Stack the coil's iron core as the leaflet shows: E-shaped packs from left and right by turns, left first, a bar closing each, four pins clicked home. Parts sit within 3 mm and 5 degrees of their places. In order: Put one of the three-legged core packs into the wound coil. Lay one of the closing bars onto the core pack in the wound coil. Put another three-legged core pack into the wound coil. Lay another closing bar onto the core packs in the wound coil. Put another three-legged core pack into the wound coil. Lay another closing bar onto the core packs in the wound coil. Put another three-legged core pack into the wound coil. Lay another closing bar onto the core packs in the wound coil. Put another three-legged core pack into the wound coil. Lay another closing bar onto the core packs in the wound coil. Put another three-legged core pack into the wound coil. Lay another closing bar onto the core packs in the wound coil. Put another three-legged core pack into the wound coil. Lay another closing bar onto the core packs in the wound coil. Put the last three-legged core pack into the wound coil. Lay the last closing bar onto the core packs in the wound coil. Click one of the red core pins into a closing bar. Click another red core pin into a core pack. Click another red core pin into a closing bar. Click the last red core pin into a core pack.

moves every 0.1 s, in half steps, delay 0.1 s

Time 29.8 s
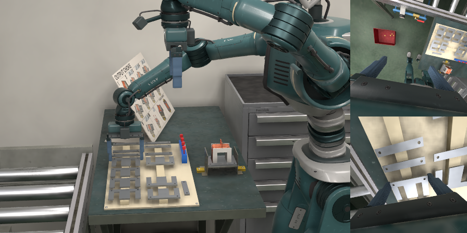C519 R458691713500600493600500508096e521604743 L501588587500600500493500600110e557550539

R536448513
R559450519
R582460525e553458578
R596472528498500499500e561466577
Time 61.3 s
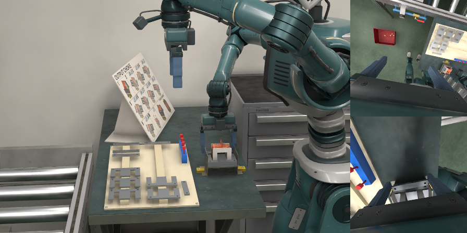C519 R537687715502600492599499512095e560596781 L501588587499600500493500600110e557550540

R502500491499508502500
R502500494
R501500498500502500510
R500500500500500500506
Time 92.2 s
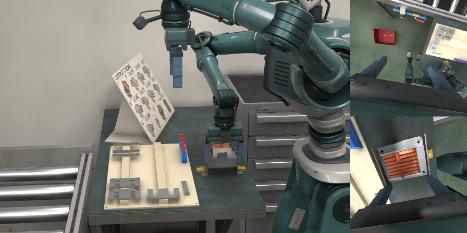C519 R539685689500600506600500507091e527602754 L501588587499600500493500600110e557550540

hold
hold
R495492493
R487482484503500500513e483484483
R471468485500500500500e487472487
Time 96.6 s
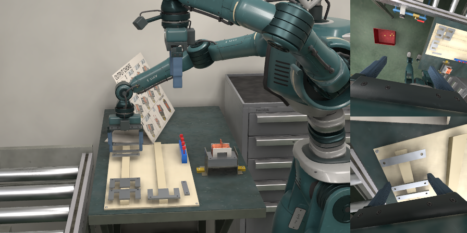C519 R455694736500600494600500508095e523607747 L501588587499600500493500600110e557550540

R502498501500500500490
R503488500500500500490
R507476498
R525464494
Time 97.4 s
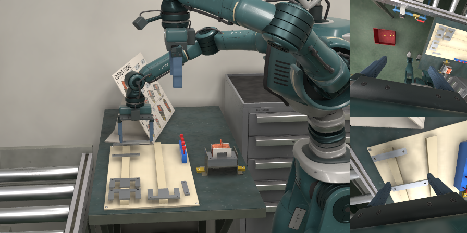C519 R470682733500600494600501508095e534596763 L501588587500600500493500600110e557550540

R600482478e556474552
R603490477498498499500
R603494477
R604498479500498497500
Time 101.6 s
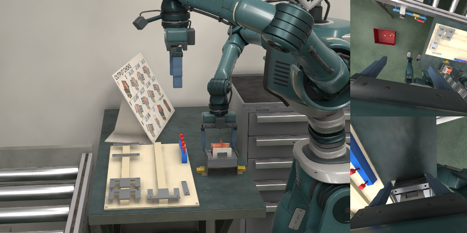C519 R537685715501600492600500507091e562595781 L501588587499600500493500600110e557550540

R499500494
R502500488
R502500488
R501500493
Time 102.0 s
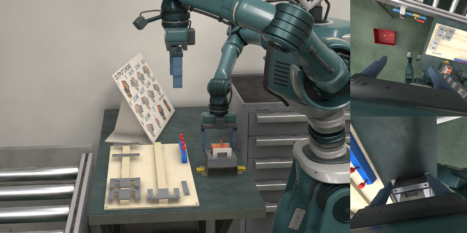C519 R537685714501600492600500507091e560596781 L501588587499600500493500600110e557550540

hold
hold
R500500497
hold
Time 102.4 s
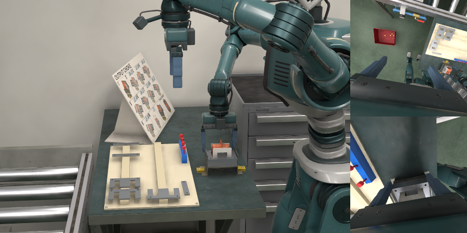C519 R537685714501600493600500507091e559596781 L501588587499600500493500600110e557550540

hold
hold
R492492507
R482482513500500500513
R459472513
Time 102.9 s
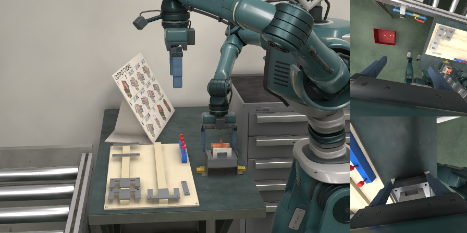C519 R536684714501600493600500507091e561595781 L501588587499600500493500600110e557550540

R436466503
R416472486
R403480471
R401490457e417496454
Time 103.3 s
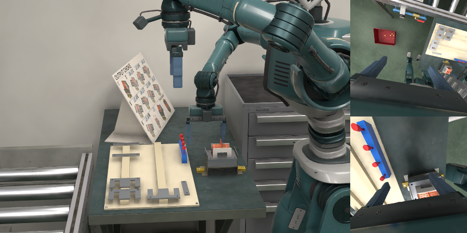C519 R521678713501600493600500507104e551593777 L501588587499600500493500600110e557550540

R406498448e414496444
R408500442e418498437
R411498439500498503500
R412496437
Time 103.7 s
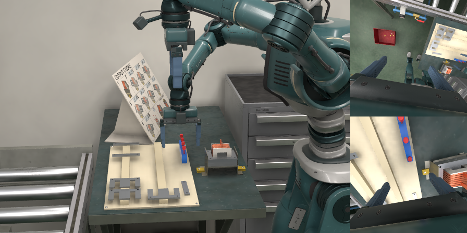C519 R500677702501600493600499507104e533593763 L501588587499600500493500600110e557550540

R415498437
R415506437
R415514437
R416522438
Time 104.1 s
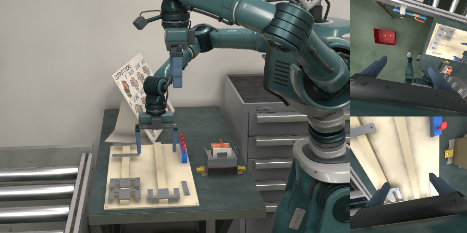C519 R480678687501600493600500508104e520597745 L501588587499600500493500600110e557550540

R420528443
R431532452
R446532462
R465526477
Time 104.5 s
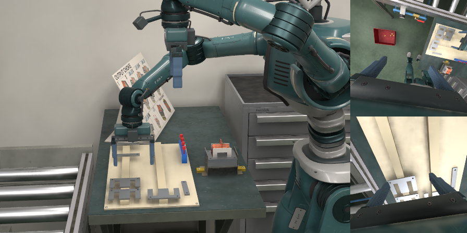C519 R464684675501600493600500508104e514604726 L501588587499600500493500600110e557550540

R480520489
R491514498
hold
R499500502
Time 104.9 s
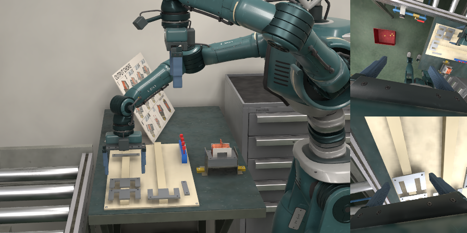C519 R460688672500600493600500508104e514606722 L501588587499600500493500600110e557550540

hold
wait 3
R498514499
R500526497500502500500
R501528498
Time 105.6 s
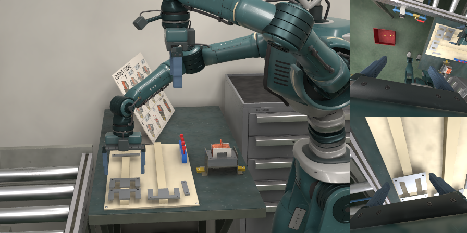C519 R460690672500600493600500508104e514608721 L501588587499600500493500600110e557550540

R501520498
R500512500
R500506500
hold
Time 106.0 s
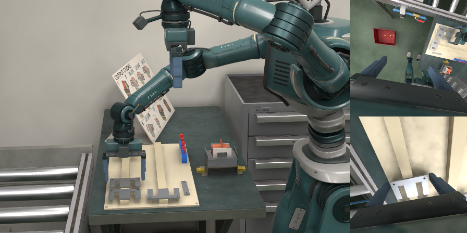C519 R460694672500600493600501507104e514609719 L501588587499600500493500600110e557550540

hold
R500500500500500500460
R500500500500500500460
R500500500500500500460
R500500500500500500460
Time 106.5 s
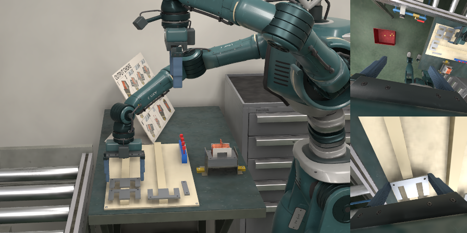C519 R460694672500600493600501507096e514609719 L501588587499600500493500600110e557550540

R502498501500500500490
R503488503500500500490
R507476508500500500490
R522464520
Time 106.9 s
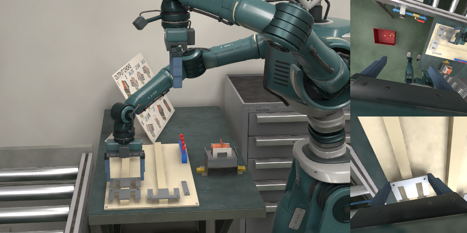C519 R461692673500600493600500507096e514608722 L501589587500600500493500600110e557550540

R538456533
R554454548e516454585
R566454558
R572456563
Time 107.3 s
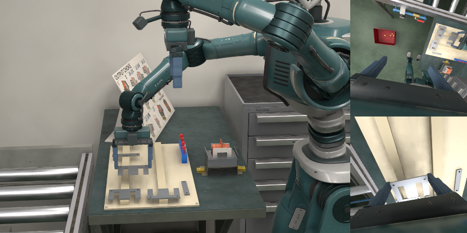C519 R470683681500600493600501507096e518598740 L501588587500600500493500600110e557550540

R576460566
R576468568
R577474570
R578480573
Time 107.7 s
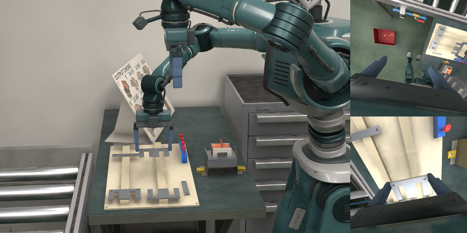C519 R487675696500600493600501507096e530593760 L501588587500600500493500600110e557550540

R576486574
R578496575
R579502574
R581508568
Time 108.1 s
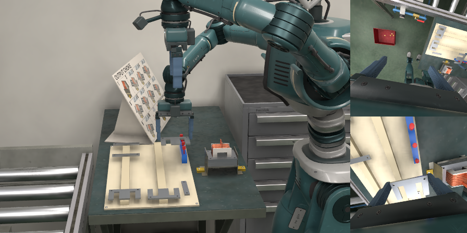C519 R504673713500600493600501507096e548591775 L501588587500600500493500600110e557550540

R584514562
R587522552
R588530540
R579532523
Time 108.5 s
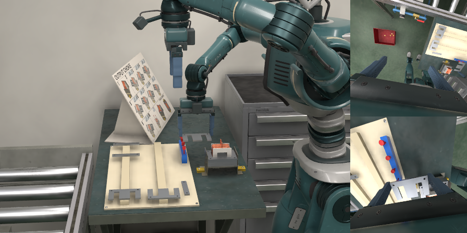C519 R523677725500600493600501507096e569592784 L501588587500600500493500600110e557550540

R565528506
R544522497
R526514493498500499500
R512506494
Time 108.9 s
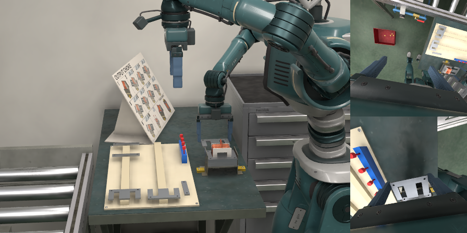C519 R536682727500600493600500507096e574593785 L501588587500600500493500600110e557550540

hold
hold
R501500493500502500500
R501502486
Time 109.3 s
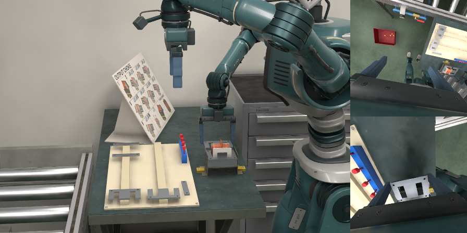C519 R536683726500600492600500507096e574593785 L501588587499600500493500600110e557550540

R502502478
R502500478
R500500477
R502500476e471502492
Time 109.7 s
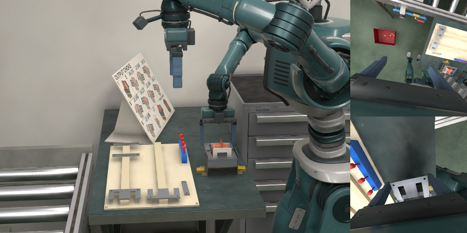C519 R537683722500600493600500506096e569594784 L501588587499600500493500600110e557550540

R502498468e462500487
R502498463
R503500471
R501500486500500500510
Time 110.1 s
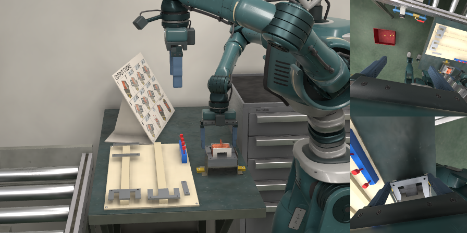C519 R537683715500600493600500507096e561595781 L501588587499600500493500600110e557550540

R500500497500500500505
R500500503
R498500519
R498500532500498500500
